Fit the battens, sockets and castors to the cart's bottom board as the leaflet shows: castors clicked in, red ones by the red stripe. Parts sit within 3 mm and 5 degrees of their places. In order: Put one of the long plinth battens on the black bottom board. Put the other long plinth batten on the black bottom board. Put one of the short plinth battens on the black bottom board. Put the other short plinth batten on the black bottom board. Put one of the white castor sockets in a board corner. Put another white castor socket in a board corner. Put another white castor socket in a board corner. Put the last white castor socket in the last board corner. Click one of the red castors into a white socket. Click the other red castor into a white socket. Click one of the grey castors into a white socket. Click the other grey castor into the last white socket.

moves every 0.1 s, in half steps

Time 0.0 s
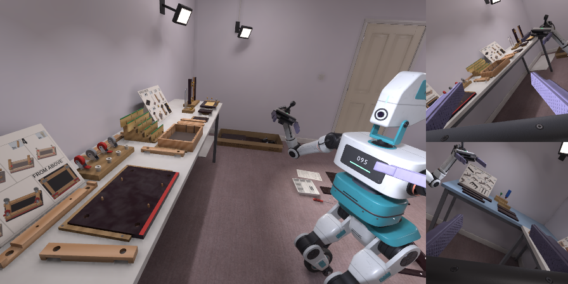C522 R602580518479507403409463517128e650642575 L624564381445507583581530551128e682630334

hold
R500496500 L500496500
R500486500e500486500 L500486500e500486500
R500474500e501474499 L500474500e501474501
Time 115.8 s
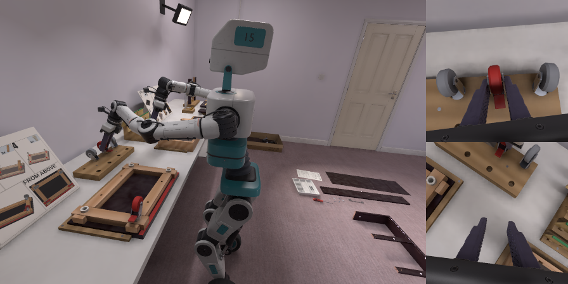C522 R414600529467594489469500595040e465553603 L355625508457590503506500600028e438575454

L504456499500502500500
L526460490500514500500
L551470479500526500500e498528423
L568482471500532500500
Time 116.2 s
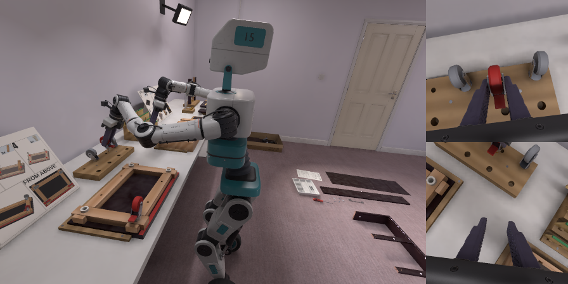C522 R414600529467594489469500595040e465553603 L363617505456590509519499598028e437576445

L574490471500536500500
L577498472499538499500
L577498472500538497500
L577498472500538497500
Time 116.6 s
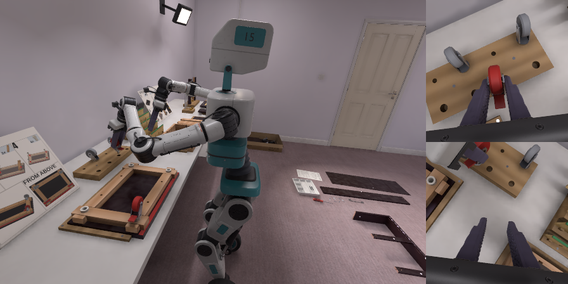C522 R414600529467594489469500595040e465553603 L380616499461590521546500589028e440582426

L577498472499538499500
L577498472499536499500
L578498470500536497500
L578498470500538497500
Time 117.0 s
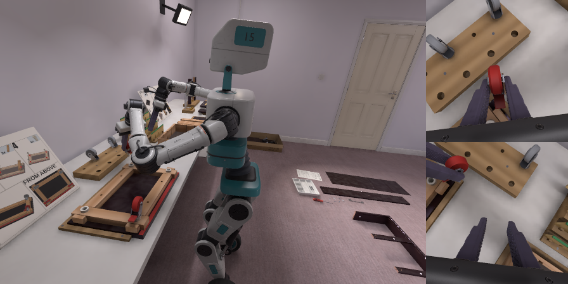C522 R414600529467594489469500595040e465553603 L396615492468590531569500573028e446585411

L578498470499538499500
L577498472500538500500
L579498472501538499500
L578496470500538497500
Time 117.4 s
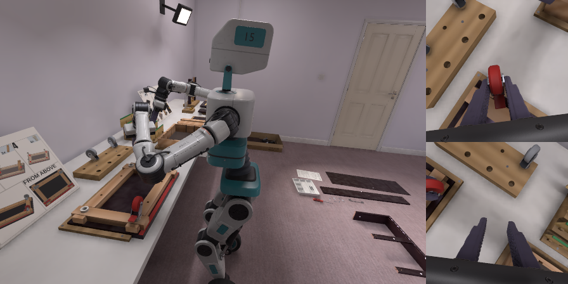C522 R414600529467594489469500595040e465553603 L412615486476590538585500553028e454585397

L578496470499538499500
L578498470500538500500
L578498470501538499500
L580498469500538497500
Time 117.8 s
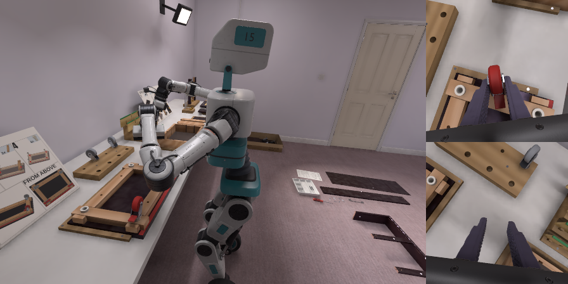C522 R414600529467594489469500595040e465553603 L431614478490590543597500523028e463583386

L578496467499538499500
L577496469499538499500
L577498469499536499500
L567498472500532500500
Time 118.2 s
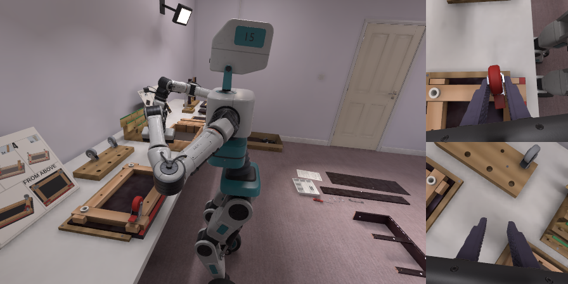C522 R414600529467594489469500595040e465553603 L448613471502590544600500496028e472579377

L554498479501526499500
L530506489500514497500
L509512495
L500510500
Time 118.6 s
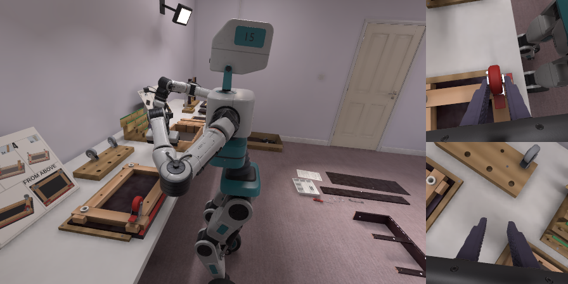C522 R414600529467594489469500595040e465553603 L453615469506590543599499487028e478577374

hold
L500500500
hold
hold
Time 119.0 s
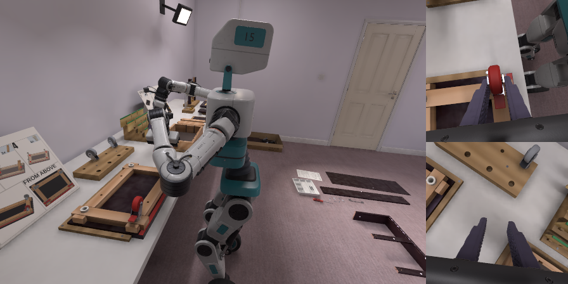C522 R414600529467594489469500595040e465553603 L453615469506590543599499487028e478577374

L497502500
L497508500499500501500
L500510500
L500510500
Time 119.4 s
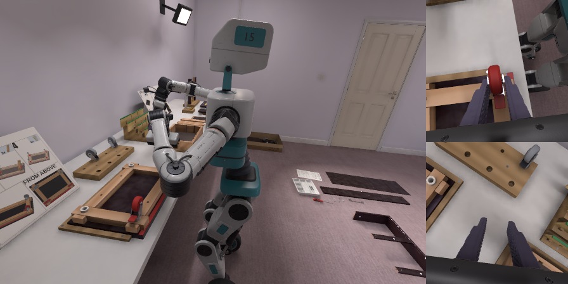C522 R414600529467594489469500595040e465553603 L453617469506590543599500487028e478578374

L500510500
L500510500
L500510500
L500510500
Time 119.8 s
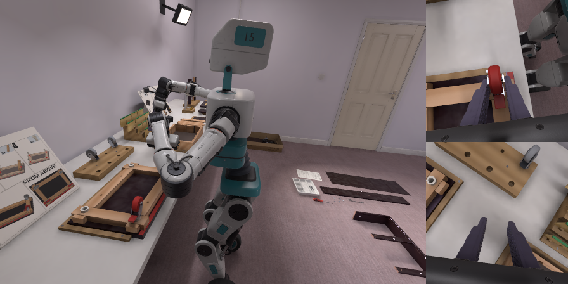C522 R414600529467594489469500595040e465553603 L453619469506590543599500487028e478578374

L500512500
L500512500
L500510500
L500510500
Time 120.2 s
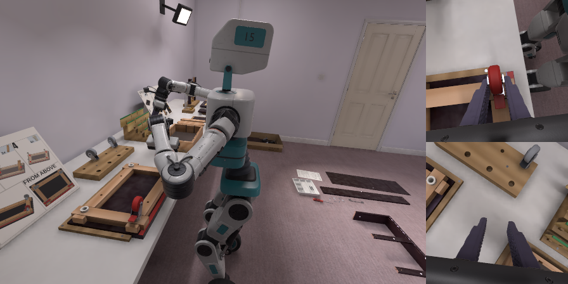C522 R414600529467594489469500595040e465553603 L453622469506590543599500487028e479579373

L499510499
L499514499
L499520499
L499524499
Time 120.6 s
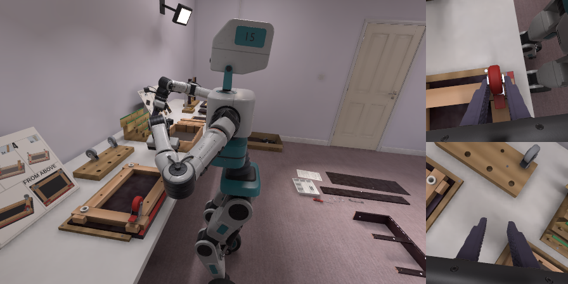C522 R415600529467594489469500595040e465553603 L453622469506590543599500487028e480579373

L499528499
L499532499
L499536499
L497500500497500500500
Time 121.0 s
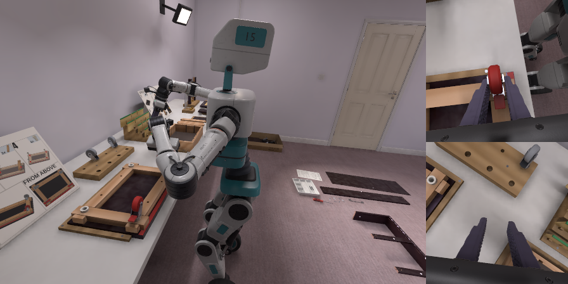C522 R415600529467594489469500595040e465553603 L453622469505589545599500487028e481578372

hold
L497500500
L499500499
hold
hold
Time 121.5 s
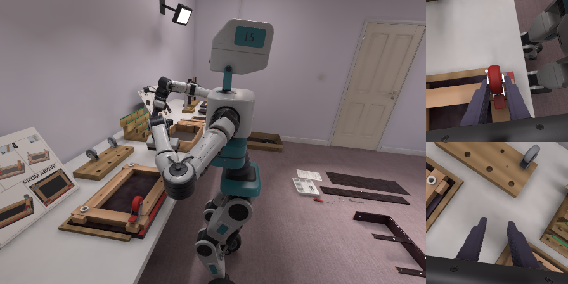C522 R414600529467594489469500595040e465553603 L453622469505589544599500487028e480579373

R500502500 L499496499497502500500
L499494499
hold
hold
L500500500500500500500
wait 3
L500500500500500500518
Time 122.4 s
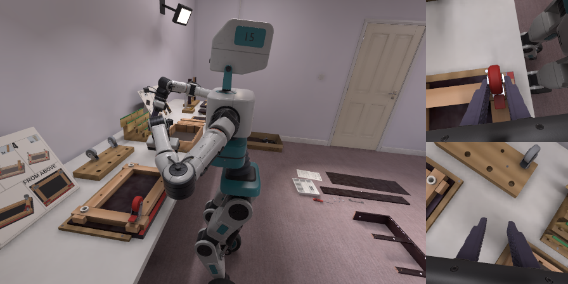C522 R414600529467594489469500595040e465553603 L453622469506589544599500487028e480579373

hold
hold
hold
hold
hold
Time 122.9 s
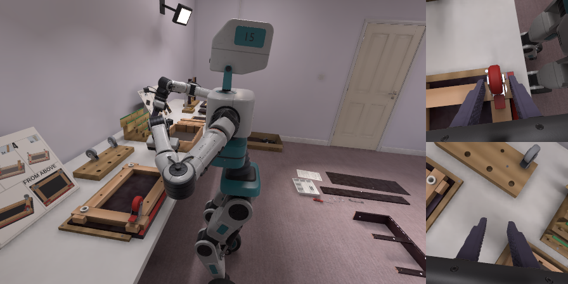C522 R414600529467594489469500595040e465553603 L453622469505589544599500487046e480579373

L500494500
L499482499497502500500
L500468497
L501456499
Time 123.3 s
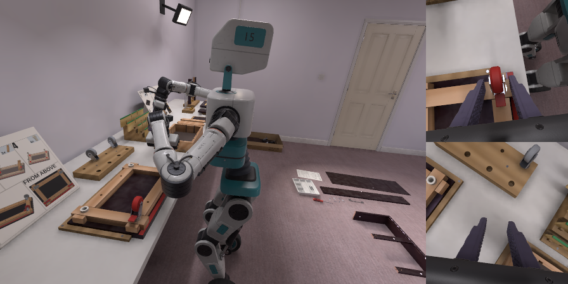C522 R414600529467594489469500595040e465553603 L453617469506590543599500487046e478578374

L503450500
L500446500
L498444504497498500503
L501436516494488500500
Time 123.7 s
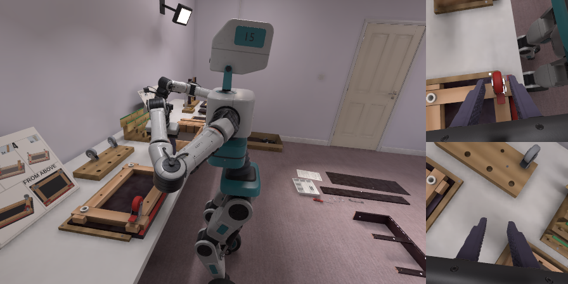C522 R414600529467594489469500595040e465553603 L453606469505590542599500487046e473576376

L504430526490480501500
L505432530487478501500
L504442529489478499500e431450554
L502458520493484498500e458452535
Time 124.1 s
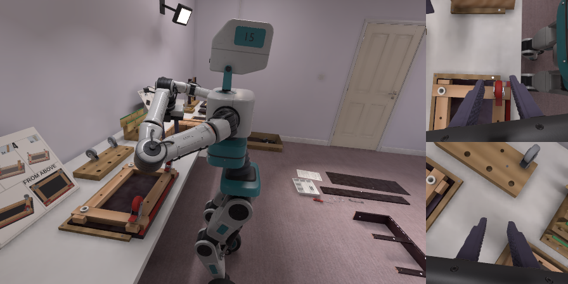C522 R414601529467594489469500595040e465553603 L454590475498594534600500505049e456569388

L502474511496490498500e479464519
L501490504
hold
L499500501500500500500
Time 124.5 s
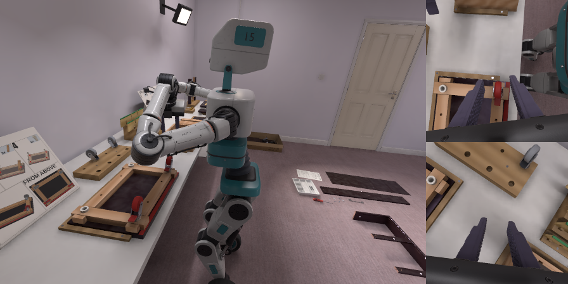C522 R414600529467594489469500595040e465553603 L454588476498594533600500508049e454564391

hold
L500500500
B500500497
B500500484
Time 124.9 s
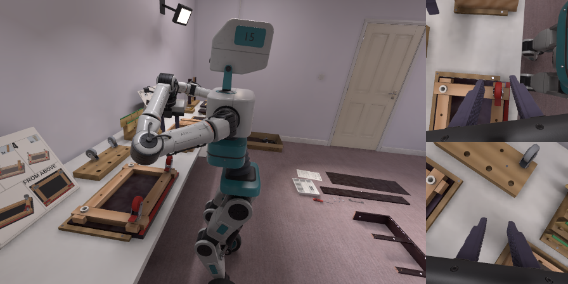C522 R415600530467594490470500595040e465553604 L454588477498594533600500507049e453564391

B500500467
R500500503 L500500503 B500500454
R501500504 L500500503 B500500450
B500500457
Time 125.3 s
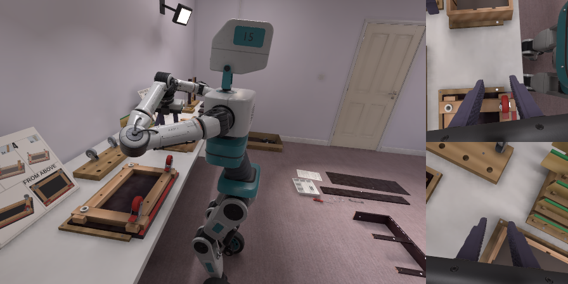C522 R420600546466594494484500599040e479553612 L452588489502594533600500493049e440564402

B500500473
R499500496
L500500497
hold
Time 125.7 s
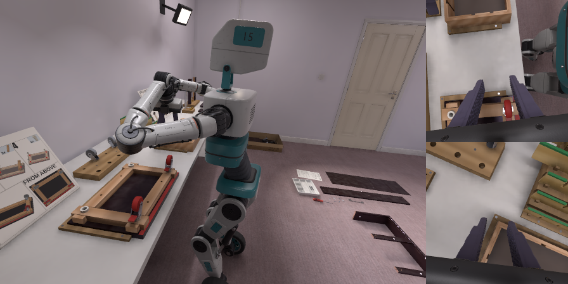C522 R421600549466594495486500599040e485553614 L451588491503595533600500490049e436564407

L500500500
hold
hold
L486502499500494500500
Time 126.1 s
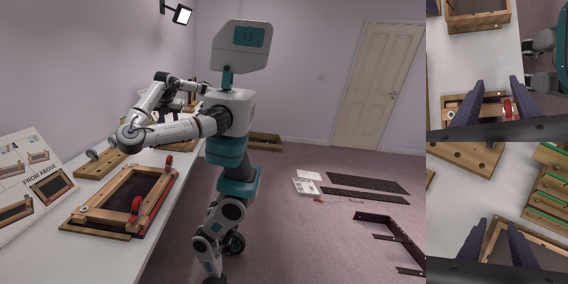C522 R421600549466594495486500599040e485553614 L451588491503594533600500490049e436564407

L470506500500486500500
L452512500500476500500
L435516499500468500500
L425516497500464500500
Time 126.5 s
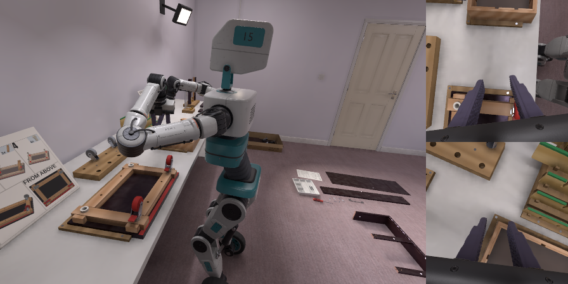C522 R421600549466594495486500599040e485553614 L439591491497595532599499511049e437566405

L424516499501462501500
L424518499501462501500
L424518496501464501500
L424516496500464503500
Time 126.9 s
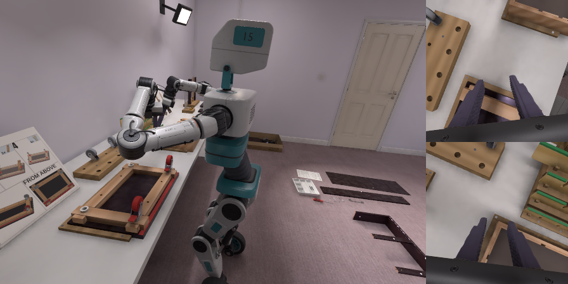C522 R421600549466594495486500599040e485553614 L422595490488594531592499539049e438567404

L424516499500462503500
L424516499501462501500
L425516497501462501500
L427516496500464500500
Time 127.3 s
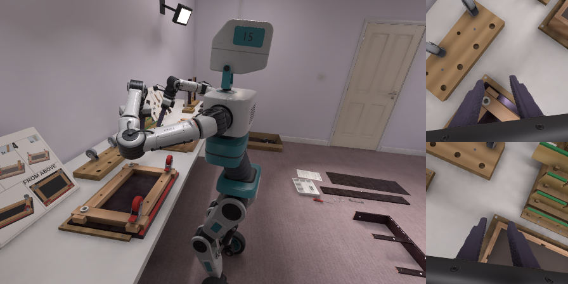C522 R421600549466594495486500599040e485553614 L405598490479594526577499564049e436568407

L425516497499464501500
L424518496500462503500
L424516496501462501500
L425516495501464501500
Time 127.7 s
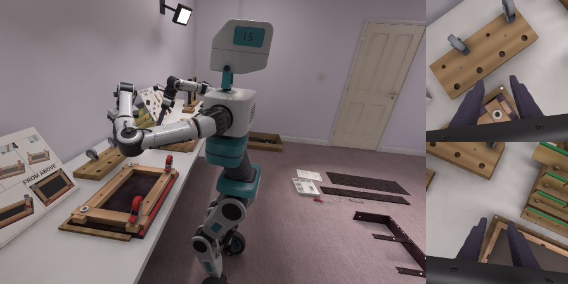C522 R421600549466594495486500599040e485553614 L390602489474594520558499581049e433569412

L427516496500464503500
L425516497500464503500
L425516497500462503500
L427516496500462503500
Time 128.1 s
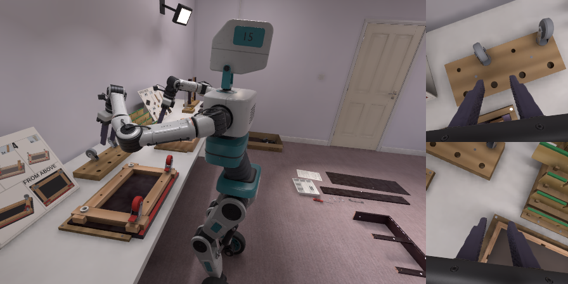C522 R421600549466594495486500599040e485553614 L371606488468594510530500596049e430569420

L427516496501464501500
L427514496501464501500
L432514496500466503500
L449512497500474503500
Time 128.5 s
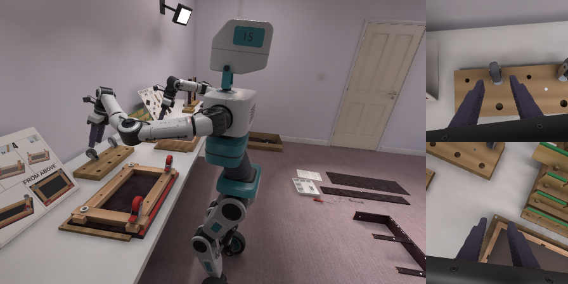C522 R421600549466594495486500599040e485553614 L357609487466594502506500600049e427568431

L465506500501484501500
L482502500501492501500
hold
hold
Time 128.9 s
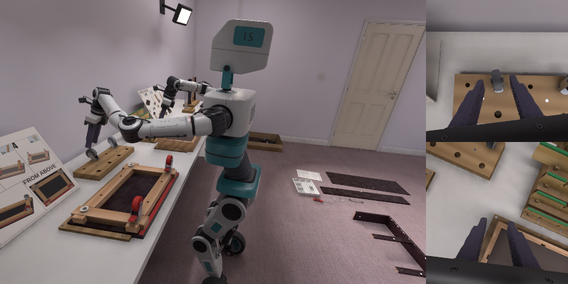C522 R421600549466594495486500599040e485553614 L352610487466594500498499600049e426567435

hold
hold
L501500501
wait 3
L500512500
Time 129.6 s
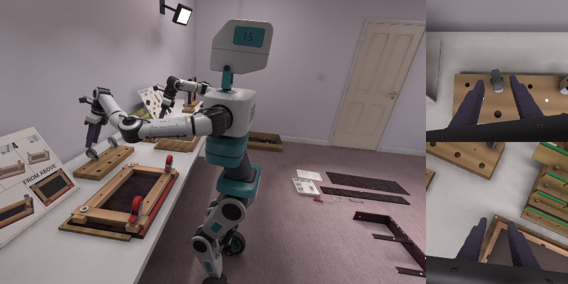C522 R421600549466594495486500599040e485553614 L353610487466594500498499600049e426567435

L499528499499498501500
L499544499
L497550500
L499552499
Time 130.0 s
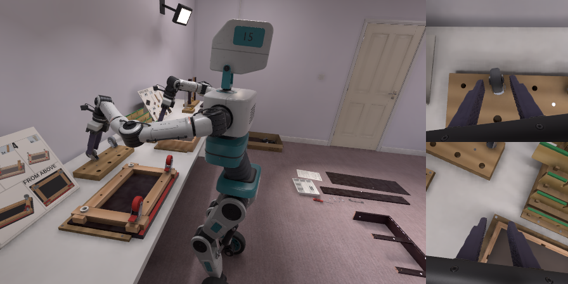C522 R421600549466594495486500599040e485553614 L352620487465594499497500600049e427571435

L500548500
L500536500
L500522500
L500510500
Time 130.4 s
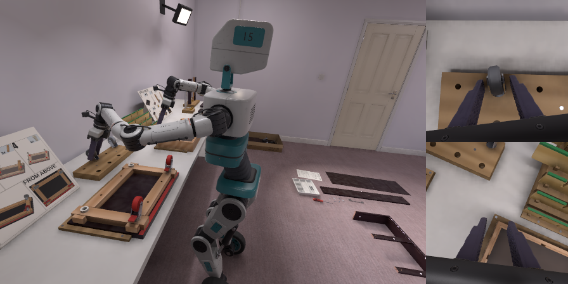C522 R421600549466594495486500599040e485553614 L352628487465594499497500600049e428575434

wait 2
L500500500500500500460
L500500500500500500460
L500500500500500500460
L500500500500500500460
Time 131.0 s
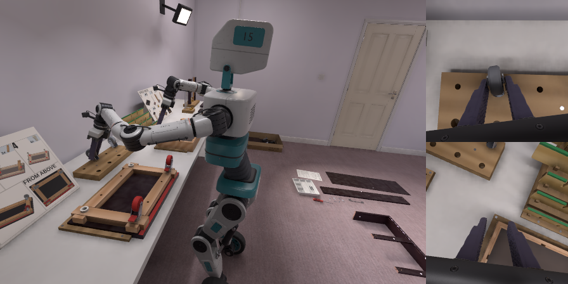C522 R421600549466594495486500599040e485553614 L352628487465594499497500600028e428575434

L500500500500500500490
L500500500500500500490
L500500500500500500490
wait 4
L500490500
L500480500
L500466500
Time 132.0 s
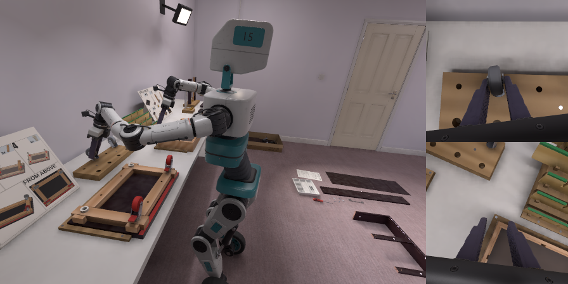C522 R421600549466594495486500599040e485553614 L352626487465594499497500600028e428574434

L503458497500502500500
L511460477499512499500
L519470456500526500500
L526482442501532499500
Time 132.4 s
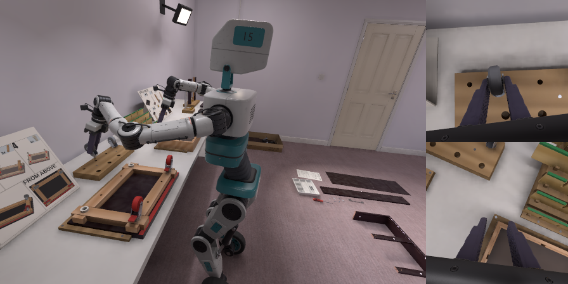C522 R421600549466594495486500599040e485553614 L354618483465594501504500600028e429571427

L529492436501534499500
L529496436500536500500
L530496438499536499500
L530496438499536499500
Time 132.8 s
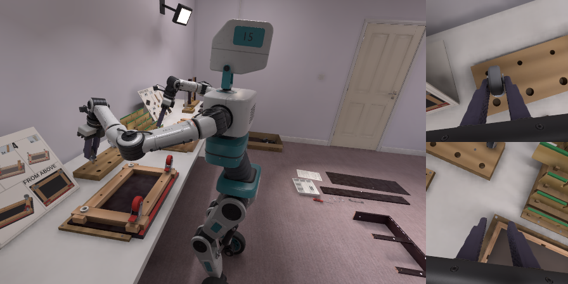C522 R421600549466594495486500599040e485553614 L361616468467594512534500594028e435572409

L529498436500534500500
L529498436500534500500
L530496438499536499500
L530496438499536499500
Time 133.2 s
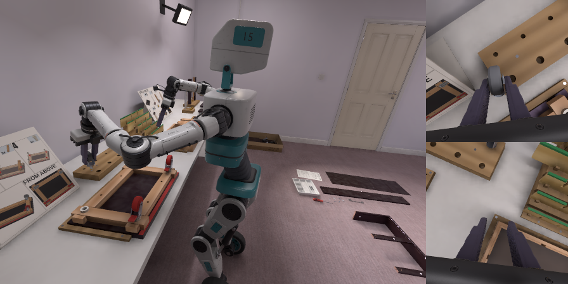C522 R421600549466594495486500599040e485553614 L368616453472594520558500581028e444571395

L529496436500536500500
L530496435501536499500
L532498437500536500500
L532498437500536500500
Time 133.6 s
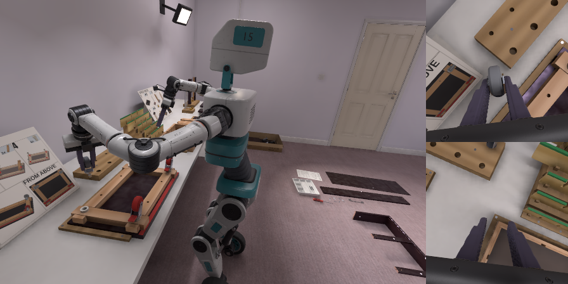C522 R421600549466594495486500599040e485553614 L373615441477594527576500565028e454568386

L530498435499536499500
L530496435499536499500
L532496437500534500500
L533496435500534500500
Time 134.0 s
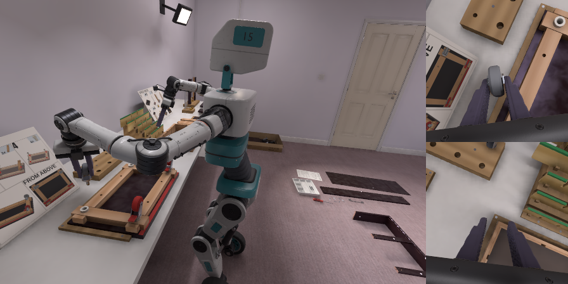C522 R421600549466594495486500599040e485553614 L380614426486594532591500542028e461565380

L532498434499536501500
L532498434499536501500
L530496435499536499500
L530496435499536499500
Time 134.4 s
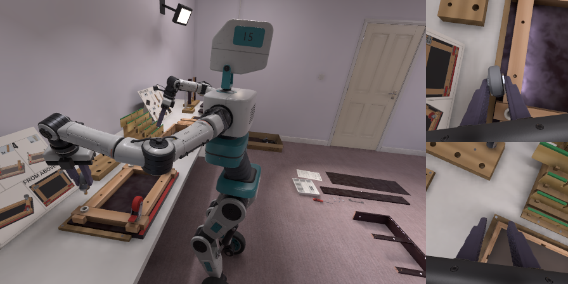C522 R421600549466594495486500599040e485553614 L388614410496594535599500512028e465563378

L532498437500536500500
L527498443500532500500
L521498454499524501500
L513506475497514500500
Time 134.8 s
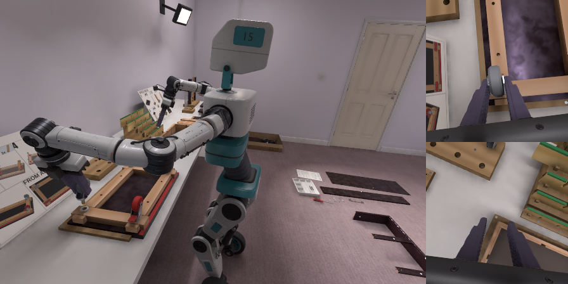C522 R421600549466594495486500599040e485553614 L394613397503594535599501488028e466563377

L506514492
hold
L499502501
hold
hold
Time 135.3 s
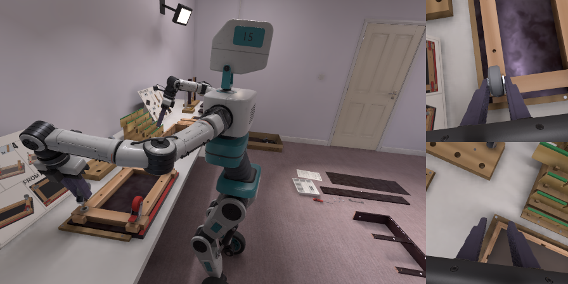C522 R421600549466594495486500599040e485553614 L395615396505594534599500486028e466563377

L500500500
L500504500503500500500
L501506499
L501508499503500500500
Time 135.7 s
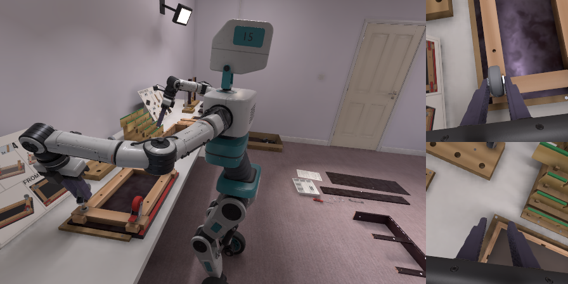C522 R421600549466594495486500599040e485553614 L395616396505593535599500486028e466563377

L500510500
L500510500
L500510500
L500510500
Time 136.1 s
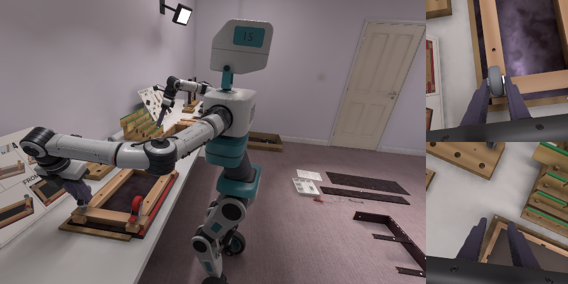C522 R421600549466594495486500599040e485553614 L395618396504593536599500486028e466563377

L500510500
L500510500
L500510500
L500510500
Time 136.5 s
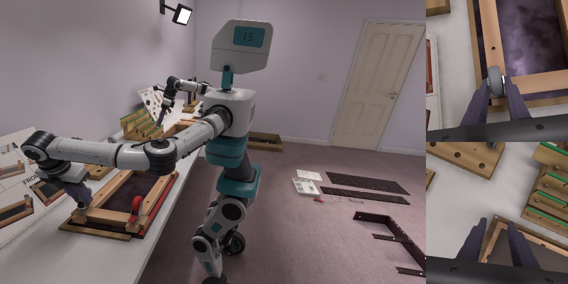C522 R421600549466594495486500599040e485553614 L395621396504593536599500486028e467564377

L500510500
L499510501
L499514501
L499518501
